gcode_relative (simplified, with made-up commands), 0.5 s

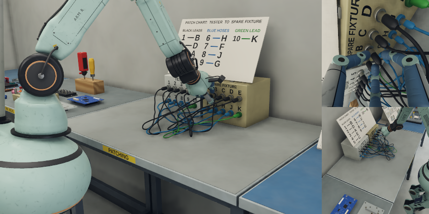R 543 -154 115, 79 16 -59, -61 20 -77, 26, tips 0 -20 147, 19 11 147, -18 10 147. Base. Camera -468 -923 415, 68 69 -26, 70 -71 -4

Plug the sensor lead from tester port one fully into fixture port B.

G91 G1 X-7.2 Y-0.2 Z-1.0 A0.2 B-0.1 C-0.3 S23.4
M100 (thumb) 0.0 2.7 0.0
M100 (index) -5.6 -2.9 -0.2
M100 (middle) 5.1 -3.5 -0.1
